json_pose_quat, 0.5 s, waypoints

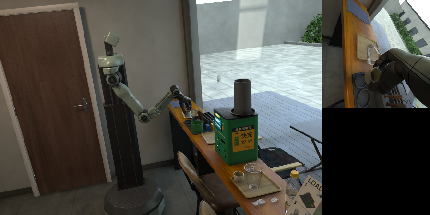R 113 583 108, 14 15 -98, -71 70 0, 48, tips 20 22 149, 31 89 150, 8 89 150, -13 51 69. Base. Camera 2244 4 881, -94 16 -31, 20 97 -11
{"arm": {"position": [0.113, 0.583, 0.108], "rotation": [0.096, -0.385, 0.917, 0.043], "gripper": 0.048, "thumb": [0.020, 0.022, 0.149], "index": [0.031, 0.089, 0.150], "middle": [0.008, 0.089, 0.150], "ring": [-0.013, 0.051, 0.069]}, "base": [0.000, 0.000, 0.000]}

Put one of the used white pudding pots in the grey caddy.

{"arm": {"position": [0.117, 0.577, 0.072], "rotation": [0.097, -0.379, 0.919, 0.039], "gripper": 0.033, "thumb": [0.020, 0.029, 0.148], "index": [0.030, 0.085, 0.149], "middle": [0.008, 0.085, 0.149]}}
